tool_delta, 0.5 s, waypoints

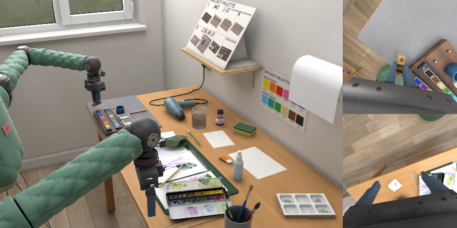R -80 667 848, 0 100 0, -24 0 97, 110. L -421 794 1850, 0 100 0, 81 0 -59, 17. Base. Camera 857, -1 43 90, 100 2 0

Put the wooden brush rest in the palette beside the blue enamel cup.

R499500501500500500500 L530569466501500541483 B500500500
